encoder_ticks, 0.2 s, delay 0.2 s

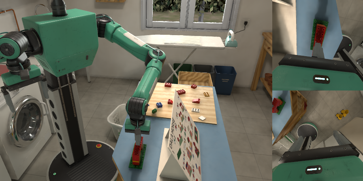R joints 124 73 -107 122 -74 98 -132, 448 -370 411, 0 0 -100, 0 -100 0, 110. L joints 71 11 -90 74 -108 81 9, 627 -10 91, 0 1 -100, -82 -58 0, 0. Torso joints 779. Base. Camera 1193 -569 840, -62 60 -50, 71 71 -2
3454,2883,826,3437,1204,3159,549,110,2851,2177,1022,2887,822,2972,2150,0,779,0,0,2048

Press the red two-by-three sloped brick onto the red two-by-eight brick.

3455,2884,826,3440,1204,3159,552,110,2859,2249,1025,2998,823,2988,2183,50,780,0,0,2048
